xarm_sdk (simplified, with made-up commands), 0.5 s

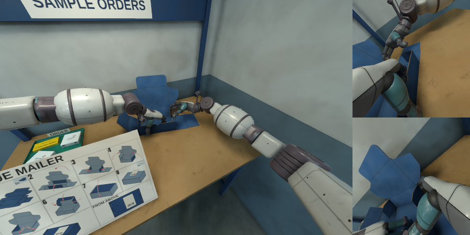R 856 75 86, -34 89 -29, 91 24 -33, 119, tips 21 -37 137, 30 160 130, 6 154 138. L 747 160 26, -4 5 -100, -71 70 6, 97, tips 22 1 154, 30 -117 155, 6 -117 154. Base. Head 3 40. Camera 224 4 568, 77 4 -64, 5 -100 0
right.set_servo_cartesian([855.7, 75.0, 86.0, -131.2, -64.0, 59.2])
right.set_gripper_position(850)
right.move_thumb(21.1, -37.3, 136.6)
right.move_index(30.1, 160.1, 130.1)
right.move_middle(5.8, 153.8, 138.1)
left.set_servo_cartesian([746.8, 160.4, 26.4, 176.3, 0.6, -135.0])
left.set_gripper_position(695)
left.move_thumb(21.6, 1.0, 153.7)
left.move_index(29.6, -116.8, 155.0)
left.move_middle(5.6, -116.6, 154.1)
base.move(0.0, 0.0, 0.0)
head.move(2.9, 40.0)

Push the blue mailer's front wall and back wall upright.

right.set_servo_cartesian([845.7, 78.2, 82.9, -133.0, -65.1, 61.2])
right.move_thumb(20.8, -37.7, 136.7)
right.move_index(30.3, 158.6, 131.2)
right.move_middle(5.9, 153.3, 138.4)
left.set_servo_cartesian([745.8, 161.5, 20.4, 175.0, 0.3, -135.0])
left.set_gripper_position(696)
left.move_thumb(21.5, 0.7, 153.8)
left.move_index(29.6, -117.1, 154.9)
left.move_middle(5.5, -117.0, 154.5)
base.move(0.1, 0.0, 0.0)
